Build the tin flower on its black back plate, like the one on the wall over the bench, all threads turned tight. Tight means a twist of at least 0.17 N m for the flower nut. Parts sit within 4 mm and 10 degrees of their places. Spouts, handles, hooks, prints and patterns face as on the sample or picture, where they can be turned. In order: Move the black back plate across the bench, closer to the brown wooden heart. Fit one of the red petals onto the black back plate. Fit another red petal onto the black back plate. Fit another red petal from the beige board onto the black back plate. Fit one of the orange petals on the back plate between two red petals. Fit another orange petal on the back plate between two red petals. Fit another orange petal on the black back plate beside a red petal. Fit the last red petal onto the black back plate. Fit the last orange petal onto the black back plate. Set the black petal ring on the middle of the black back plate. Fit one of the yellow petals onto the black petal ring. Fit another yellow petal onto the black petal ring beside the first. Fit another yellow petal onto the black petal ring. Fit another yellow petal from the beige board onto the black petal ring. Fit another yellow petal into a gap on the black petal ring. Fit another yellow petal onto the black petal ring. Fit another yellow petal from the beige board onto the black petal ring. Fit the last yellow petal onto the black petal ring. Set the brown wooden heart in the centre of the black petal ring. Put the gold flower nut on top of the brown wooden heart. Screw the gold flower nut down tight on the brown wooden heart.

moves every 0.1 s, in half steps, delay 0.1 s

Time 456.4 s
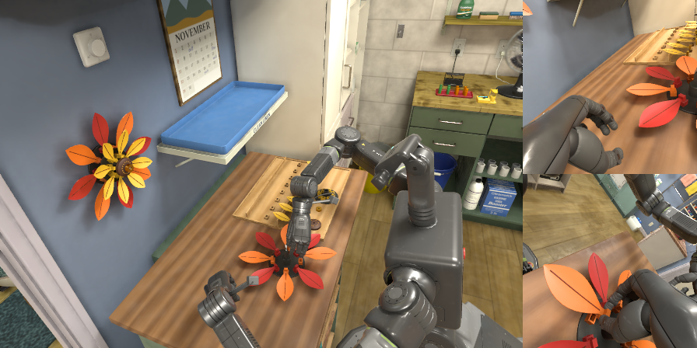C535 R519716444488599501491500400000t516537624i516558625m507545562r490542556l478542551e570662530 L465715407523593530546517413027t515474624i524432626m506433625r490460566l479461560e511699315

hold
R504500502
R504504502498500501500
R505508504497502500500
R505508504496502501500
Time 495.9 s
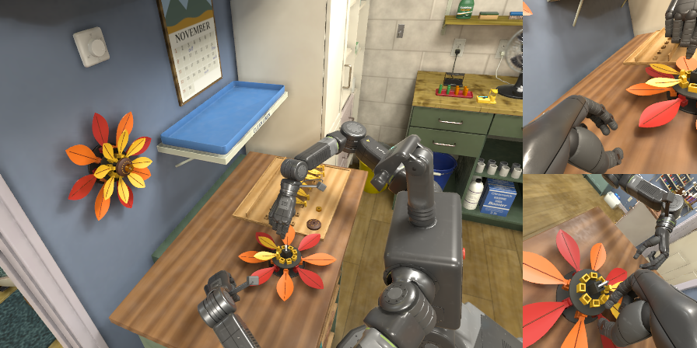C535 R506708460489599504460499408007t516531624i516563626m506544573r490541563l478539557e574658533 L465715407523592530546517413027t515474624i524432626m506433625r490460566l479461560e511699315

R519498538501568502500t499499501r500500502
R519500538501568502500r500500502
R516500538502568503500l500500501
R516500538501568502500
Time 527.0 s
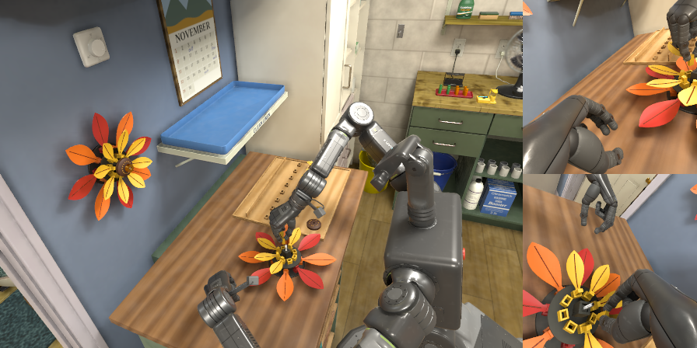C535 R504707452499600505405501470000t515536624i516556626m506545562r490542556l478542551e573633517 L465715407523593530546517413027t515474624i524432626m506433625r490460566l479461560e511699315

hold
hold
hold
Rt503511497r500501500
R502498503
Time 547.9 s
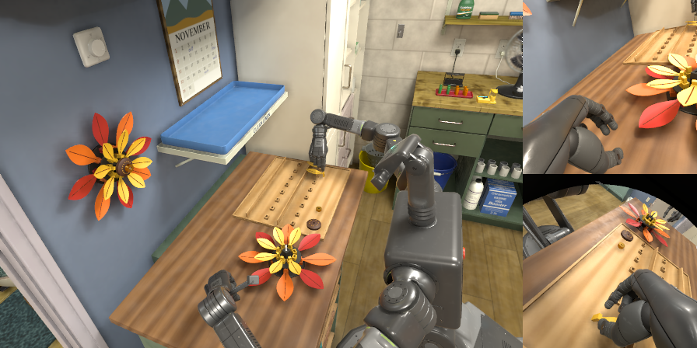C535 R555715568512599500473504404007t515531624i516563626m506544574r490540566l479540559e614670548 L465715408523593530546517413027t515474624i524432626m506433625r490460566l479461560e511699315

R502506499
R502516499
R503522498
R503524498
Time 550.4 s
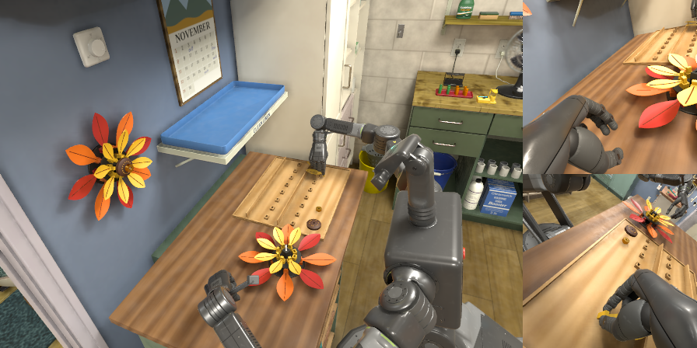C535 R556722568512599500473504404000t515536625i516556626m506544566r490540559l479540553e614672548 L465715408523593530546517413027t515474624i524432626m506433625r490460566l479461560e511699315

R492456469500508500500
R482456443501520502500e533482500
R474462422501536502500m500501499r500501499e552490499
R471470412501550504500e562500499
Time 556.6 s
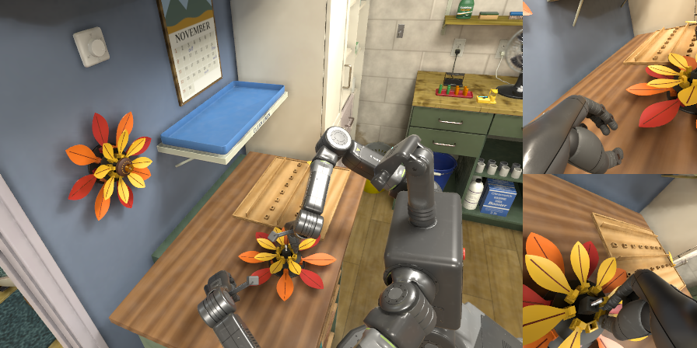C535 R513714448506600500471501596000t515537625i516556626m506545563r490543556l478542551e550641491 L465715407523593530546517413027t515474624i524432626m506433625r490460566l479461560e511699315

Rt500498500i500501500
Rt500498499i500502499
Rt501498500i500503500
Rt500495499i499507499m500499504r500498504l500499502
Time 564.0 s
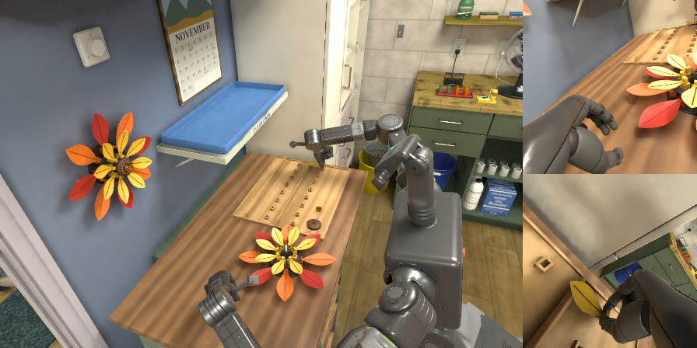C535 R557721581521598495535498593000t515536624i516556625m507544565r490541558l479541552e616660546 L465715408523593530546517413027t515474624i524432626m506433625r490460566l479461560e511699315

R482452439500478500500m500501498r500501498l500501499
R476460418501460502500e512484496
R474470409500448503500e519484496
R475478406498440501500e520490497
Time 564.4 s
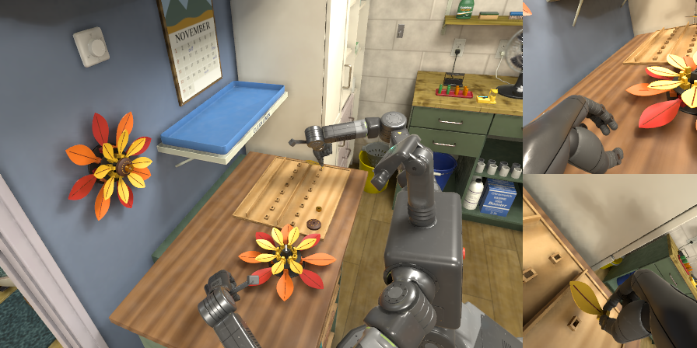C535 R554712571521598498521497598000t515536624i516556625m507545563r490542556l478542551e618657546 L465715407523593530546517413027t515474624i524432626m506433625r490460566l479461560e511699315

R475482406498440501500e516492498
R473484408498440501500
R473482408497440502500
R473484405497438502500
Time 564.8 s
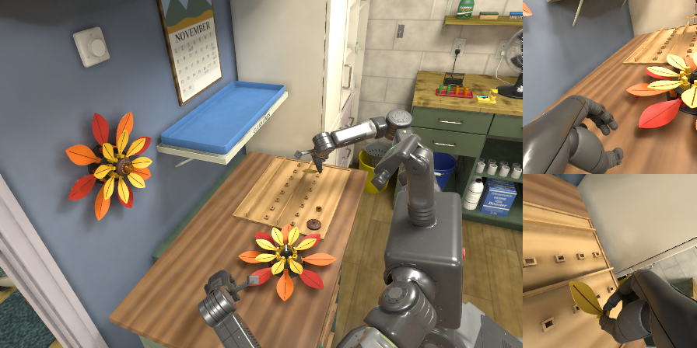C535 R548708552519598507478498598000t515536624i516556625m507545563r490542556l478542551e621655545 L465715407523593530546517413027t515474624i524432626m506433625r490460566l479461560e511699315

R472484406497440502500e500488497
R474486409497442502500e494486495
R474484409497440502500e494486495
R474486409497440502500
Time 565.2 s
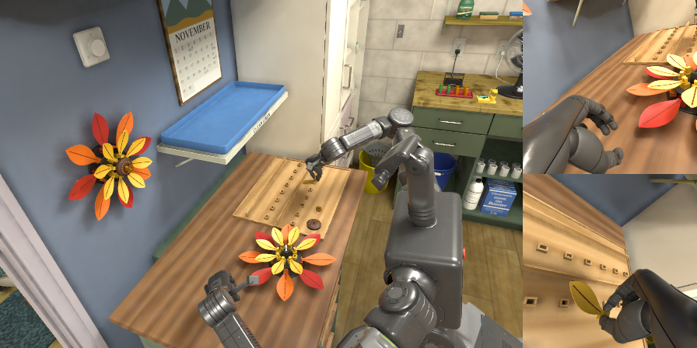C535 R542705533513598513439498579000t515536624i516556625m507545563r490542556l478542551e621653544 L465715407523593530546517413027t515474624i524432626m506433625r490460566l479461560e511699315

R473484408496438501500
R474484409496440501500
R473484408496440501500e478484494
R474486409496440501500e473482490
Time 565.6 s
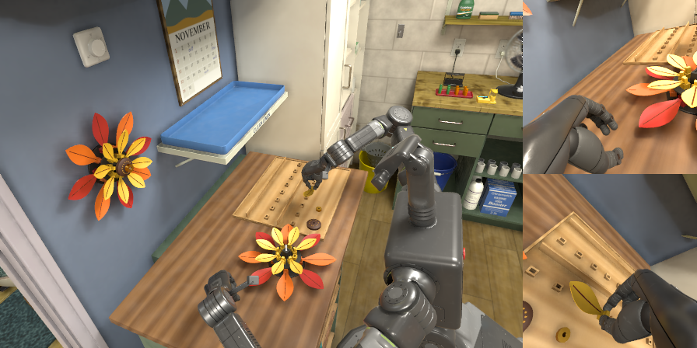C535 R536702514507599515411499545000t515536624i516556625m507545563r490542556l478542551e618651544 L465715407523593530546517413027t515474624i524432626m506433625r490460566l479461560e511699315

R474484409496440501500e470482490
R474486409496440501500e462486489
R473486410497440500500e457486490
R473484410497440500500t502511497r500501500e453486488
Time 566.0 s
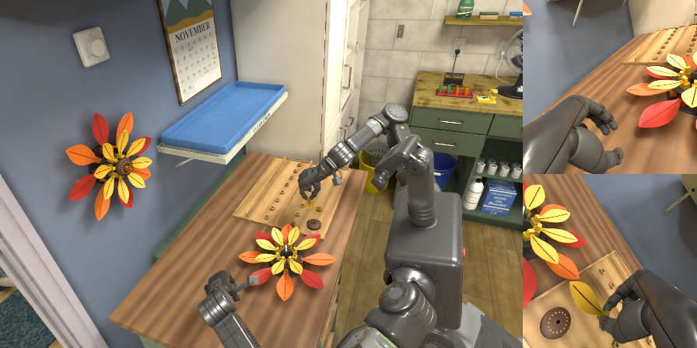C535 R530700494500599515400500504000t515536624i516556625m507545563r490542556l478542551e611646542 L465715407523593530546517413027t515474624i524432626m506433625r490460566l479461560e511699315

R471484409494440499500e448490487
R471484409494440499500e441490482
R473486410496440498500
R471488412497440500500
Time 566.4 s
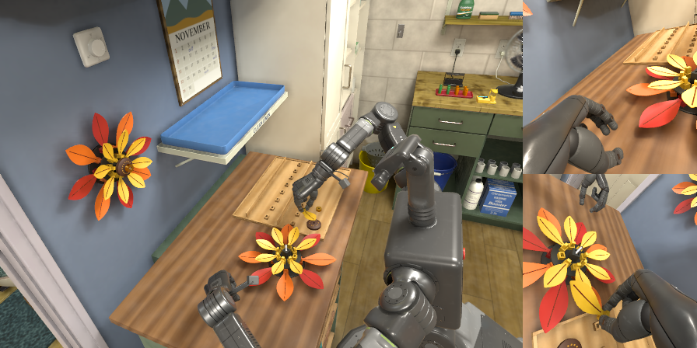C535 R524697475495599512408501461000t515537624i516556625m507545563r490543556l478542551e600643538 L465715407523593530546517413027t515474624i524432626m506433625r490460566l479461560e511699315

R470492410497438500500
R473502410496440498500
R474512412496442498500e415524467
R477530422497450500500e422528466
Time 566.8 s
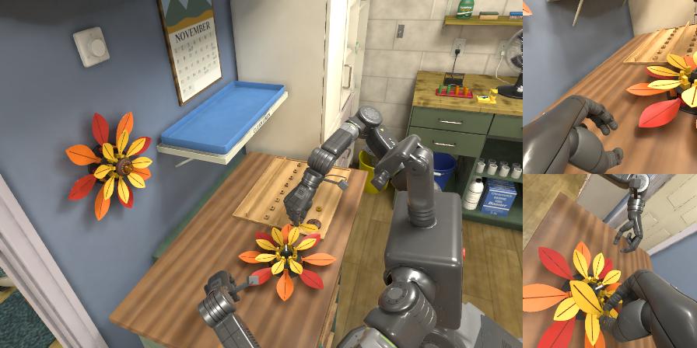C535 R517696456492599508434501425000t515537624i516556625m507545563r490543556l478542551e584645533 L465715407523593530546517413027t515474624i524432626m506433625r490460566l479461560e511699315

R482544436497460500500
R490548460500474500500
R498542484500488500500
R502524499
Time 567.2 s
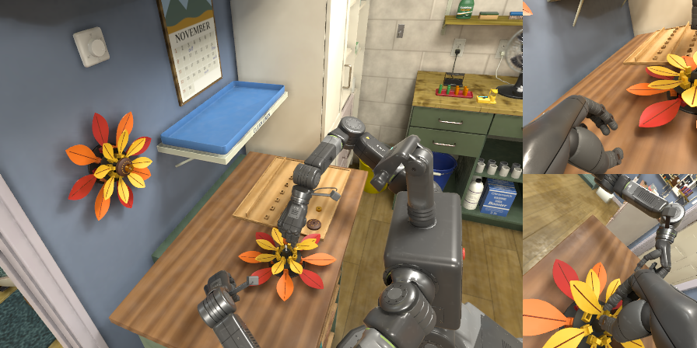C535 R513704442492600505458501409000t515537624i516556625m507545563r490543556l478542551e570651527 L465715407523593530546517413027t515474624i524432626m506433625r490460566l479461560e511699315

hold
hold
hold
hold
hold
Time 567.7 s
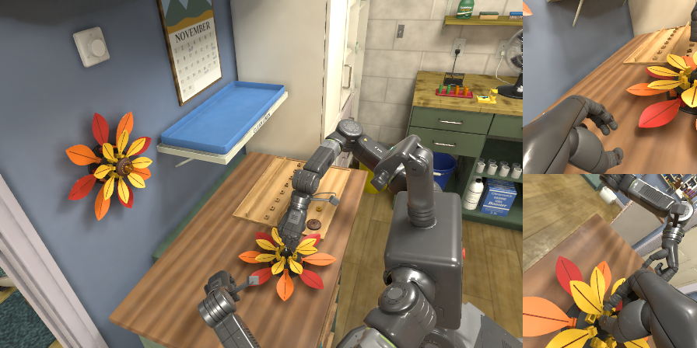C535 R513708442492600505459501409000t515537624i516556625m507545563r490543556l478542551e569653527 L465715407523593530546517413027t515474624i524432626m506433625r490460566l479461560e511699315

hold
R505498504
hold
hold
hold
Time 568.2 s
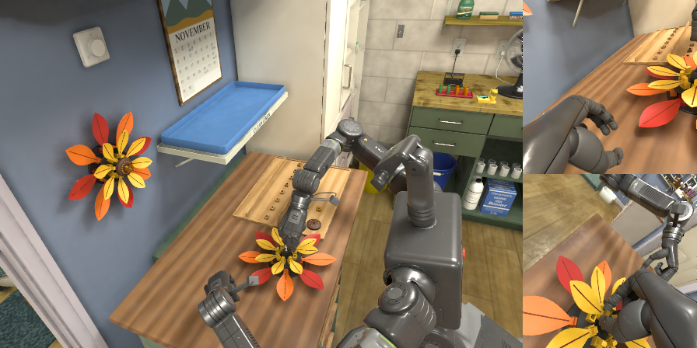C535 R513708442492600505459501409000t515537624i516556625m507545563r490543556l478542551e569653527 L465715407523593530546517413027t515474624i524432626m506433625r490460566l479461560e511699315

hold
R503502500497502502500
R503506500495502504500
R504510502495504504500
R506510501495504504500
R506508501
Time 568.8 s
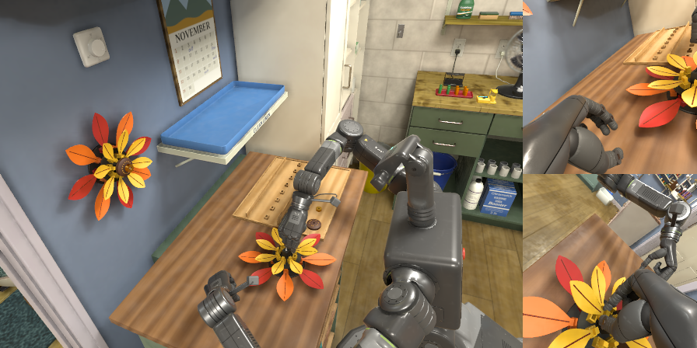C535 R513709442490599502458498409000t515537624i516556625m507545563r490543556l478542551e570654528 L465715407523593530546517413027t515474624i524432626m506433625r490460566l479461560e511699315

R503508500
R501508502
R503508500
R503506500500502500500
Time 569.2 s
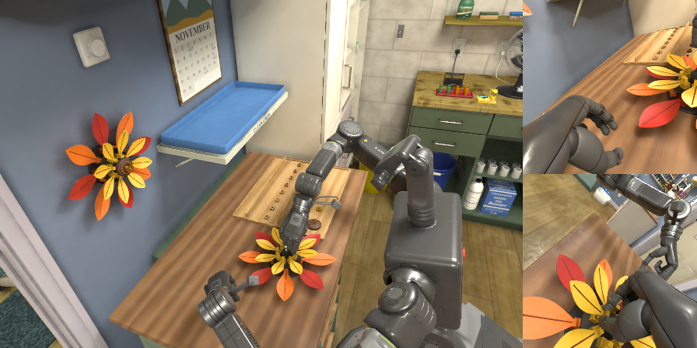C535 R513711442489599501457496410000t515537624i516556625m507545563r490543556l478542551e571656529 L465715407523593530546517413027t515474624i524432626m506433625r490460566l479461560e511699315

R502506499500504500500e498496497
R502508499500506500500e498490494
R502508499500506500500
R502506499500506500500
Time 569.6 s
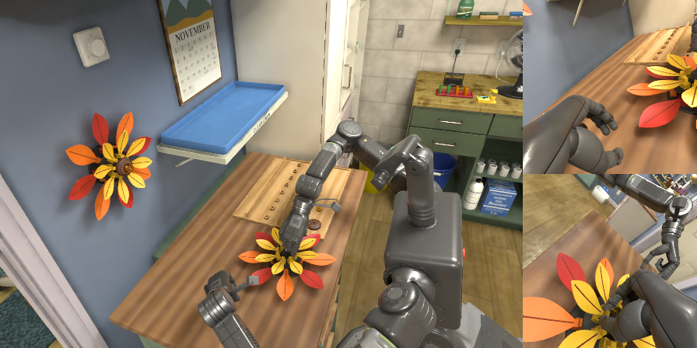C535 R513713442489599502455497411000t515537624i516556625m507545563r490543556l478542551e570655528 L465715407523593530546517413027t515474624i524432626m506433625r490460566l479461560e511699315

R503506500
hold
hold
hold
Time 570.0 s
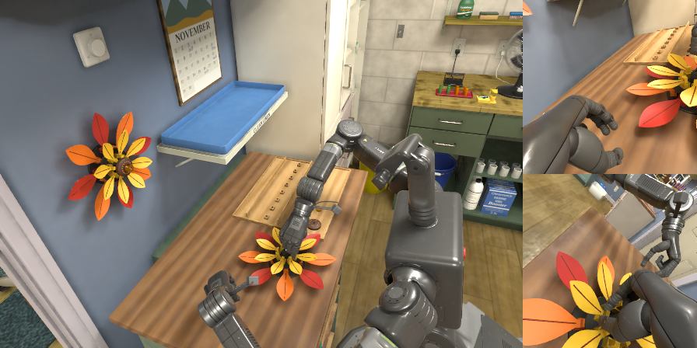C535 R513715442489599502452497412000t515537624i516556625m507545563r490543556l478542551e570655528 L465715407523593530546517413027t515474624i524432626m506433625r490460566l479461560e511699315

R500498500498504501500
R500498500498506501500
R502498499500504500500
R503498500
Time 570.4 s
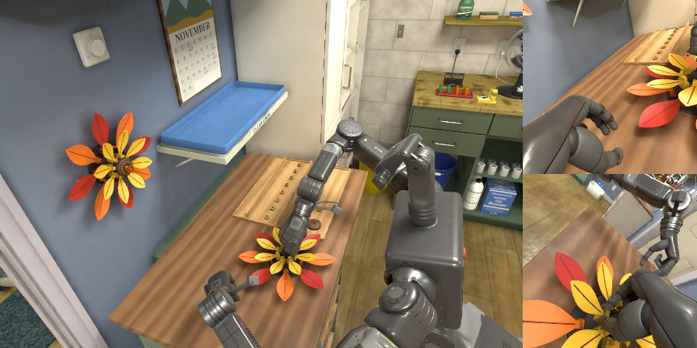C535 R513715442489599501450496413000t515537624i516556625m507545563r490543556l478542551e570654528 L465715407523593530546517413027t515474624i524432626m506433625r490460566l479461560e511699315

hold
hold
Rt501505498i500494498
Rt499500500i500499500
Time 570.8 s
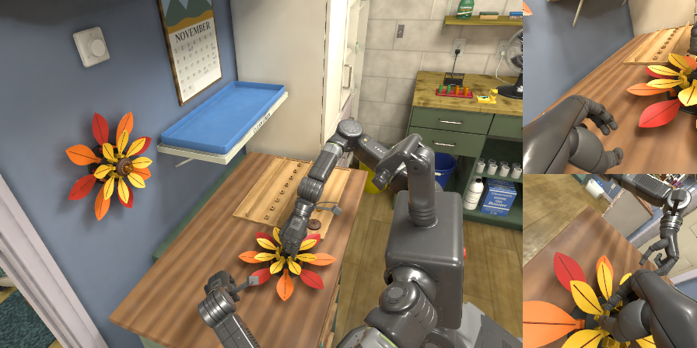C535 R513715442489599502450496414000t515537624i516556625m507545563r490543556l478542551e570654528 L465715407523593530546517413027t515474624i524432626m506433625r490460566l479461560e511699315

Rt500499500i500501500
Rt500499500i500502500
Rt500498500i500502500
Rt500497500i500503500
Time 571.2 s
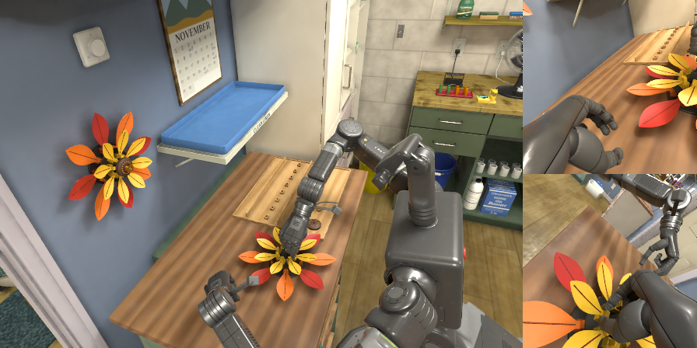C535 R513715442489599502450496414001t515535624i516558626m507545563r490543556l478542551e570654528 L465715407523593530546517413027t515474624i524432626m506433625r490460566l479461560e511699315

Rt500496500i500503500
hold
Rt500497500
Ri499503500
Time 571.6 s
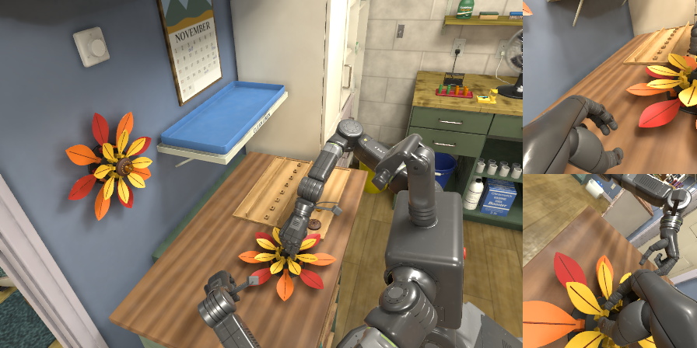C535 R513715442489599502450496414004t516533624i516559625m507545563r490543556l478542551e570654528 L465715407523593530546517413027t515474624i524432626m506433625r490460566l479461560e511699315

Rt499497500
R503496500i499503500
R501490502
R501478502t499497501i500503501
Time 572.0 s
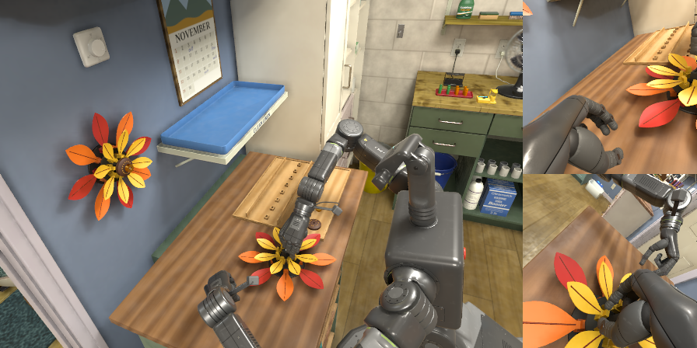C535 R513714442489599502450496413006t516531624i516560625m507545563r490543556l478542551e570654528 L465715407523593530546517413027t515474624i524432626m506433625r490460566l479461560e511699315

R506468511t498490501i499512501m500499505r500499502l500498504
R515464526t498483500i499516500m500499504r500498506l500499503
R524472549499500498500t499479499i500516499m500499507r500499505l501498505
R534482569499500496500t500484500i500515500m499500506l500500503
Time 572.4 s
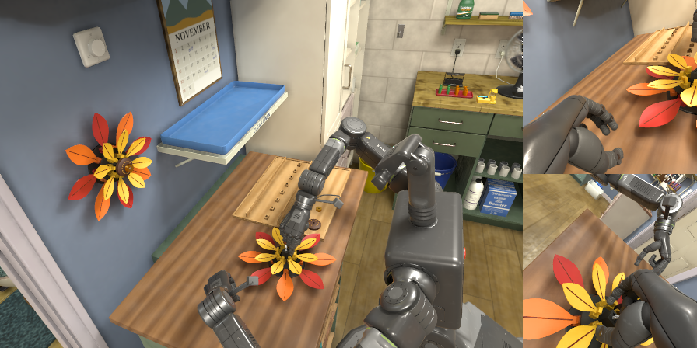C535 R515709445489599502450496414026t514518624i515574625m507544567r490541560l478541554e573653530 L465715407523592530546517413027t515474624i524432626m506433625r490460566l479461560e511699315

R541490584500500493500t501492500m499500506r500500502l500500503e570520547
R545496594500500493500r500500502l500500502e582526549
R547502595500500493500m500500502e586530545
R547506595500500493500r500500502l500500501e586532538
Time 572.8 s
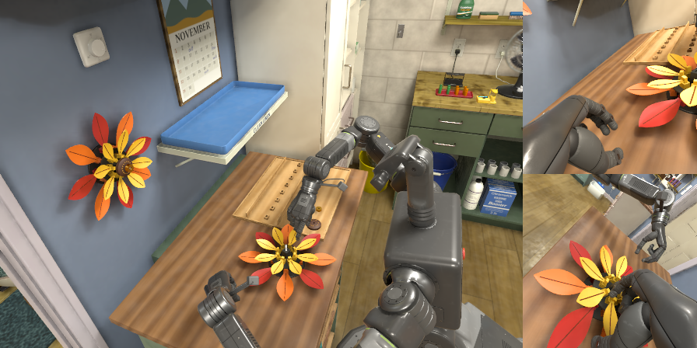C535 R523707463493600501450498414043t515507624i515586626m506544574r490541563l478540558e588657539 L465716407523593530546517413027t515474624i524432626m506433625r490460566l479461560e511700315

R544510592498500491500e583528530
R542520586498500491500l501500501
R535524576r500499502l501499501
R529532558499500496500r500499501
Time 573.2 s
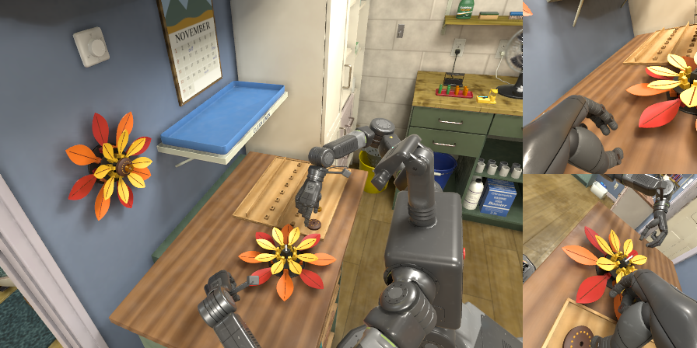C535 R532710482498600500449499414043t515507624i515586626m506544574r490541565l479540559e606664546 L465715407523593530546517413027t515474624i524432626m506433625r490460566l479461560e511699315

R519534538500500497500
R509532518
R504522505
R503510500
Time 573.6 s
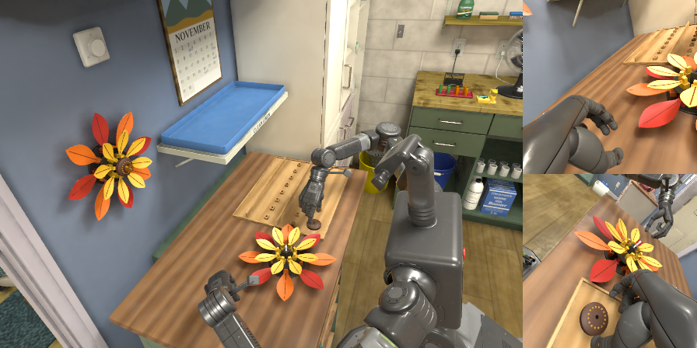C535 R535717489500600500450500414043t515507624i515586626m506544574r490540566l479539559e613669548 L465715407523593530546517413027t515474624i524432626m506433625r490460566l479461560e511699315

hold
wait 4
R500498497
hold
hold
